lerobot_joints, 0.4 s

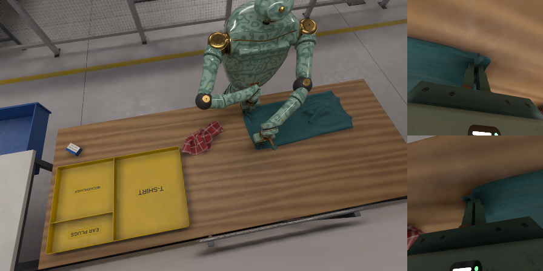R joints 82 29 -103 127 95 -100 130, 318 -82 19, 0 0 -100, -4 100 0, 3. L joints 83 -11 -92 44 107 -94 87, 544 -72 19, 0 -2 -100, 4 -100 2, 7. Torso joints 291. Base. Camera 943 -457 1137, -42 5 -91, 18 98 -3
{"right_j1.pos": 81.5, "right_j2.pos": 28.5, "right_j3.pos": -103.1, "right_j4.pos": 126.9, "right_j5.pos": 95.0, "right_j6.pos": -99.6, "right_j7.pos": 130.4, "right_grip.pos": 3, "left_j1.pos": 83.0, "left_j2.pos": -11.2, "left_j3.pos": -91.8, "left_j4.pos": 44.3, "left_j5.pos": 106.6, "left_j6.pos": -94.4, "left_j7.pos": 87.4, "left_grip.pos": 7, "t1.pos": 291.0, "forward.pos": 0.0, "left.pos": 0.0, "turn_left.pos": 0.0}

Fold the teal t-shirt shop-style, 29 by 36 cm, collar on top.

{"right_j1.pos": 87.5, "right_j2.pos": 25.2, "right_j3.pos": -102.8, "right_j4.pos": 127.9, "right_j5.pos": 103.0, "right_j6.pos": -102.3, "right_j7.pos": 134.5, "right_grip.pos": 0, "left_j1.pos": 85.8, "left_j2.pos": -6.5, "left_j3.pos": -90.0, "left_j4.pos": 52.4, "left_j5.pos": 109.5, "left_j6.pos": -97.1, "left_j7.pos": 91.2, "left_grip.pos": 4, "t1.pos": 291.3, "forward.pos": 0.0, "left.pos": -0.1, "turn_left.pos": 0.0}
